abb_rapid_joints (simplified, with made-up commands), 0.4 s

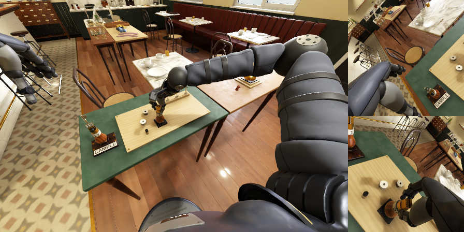R joints 112 38 -115 112 72 -46 52, 536 -74 942, 0 0 -100, 85 53 0, 20, tips 15 28 124, 24 63 125, 7 63 125, -10 42 56, -22 41 51. L joints 116 55 -73 114 87 -100 59, 468 217 1174, 0 0 -100, -100 0 0, 96, tips 15 12 123, 21 -106 124, 4 -106 125, -13 -107 122, -28 -104 102. Torso joints 626. Base. Camera 126 -23 1336, 64 -20 -74, -30 -95 0
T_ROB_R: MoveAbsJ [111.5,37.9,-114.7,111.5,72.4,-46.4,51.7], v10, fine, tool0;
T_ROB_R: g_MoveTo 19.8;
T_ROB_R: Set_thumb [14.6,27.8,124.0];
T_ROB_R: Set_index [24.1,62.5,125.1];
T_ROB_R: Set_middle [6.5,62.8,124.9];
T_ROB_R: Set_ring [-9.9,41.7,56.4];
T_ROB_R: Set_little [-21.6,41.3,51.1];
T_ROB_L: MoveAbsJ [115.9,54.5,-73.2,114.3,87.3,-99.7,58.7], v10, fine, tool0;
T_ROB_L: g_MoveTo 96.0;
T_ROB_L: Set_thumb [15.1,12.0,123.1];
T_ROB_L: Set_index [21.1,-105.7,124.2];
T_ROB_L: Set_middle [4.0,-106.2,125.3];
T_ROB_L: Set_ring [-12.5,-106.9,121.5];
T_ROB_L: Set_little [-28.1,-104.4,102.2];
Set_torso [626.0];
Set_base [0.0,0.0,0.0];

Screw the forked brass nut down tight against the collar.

T_ROB_R: MoveAbsJ [111.8,25.6,-113.4,110.8,66.1,-75.6,102.0], v150, fine, tool0;
T_ROB_R: g_MoveTo 5.3;
T_ROB_R: Set_thumb [16.5,41.3,120.2];
T_ROB_R: Set_index [22.1,54.5,123.1];
T_ROB_R: Set_middle [6.3,55.8,122.1];
T_ROB_R: Set_ring [-9.9,43.7,55.3];
T_ROB_R: Set_little [-21.3,41.5,50.8];
T_ROB_L: MoveAbsJ [115.8,54.7,-73.3,114.5,87.2,-99.6,58.7], v10, fine, tool0;
Set_torso [626.9];
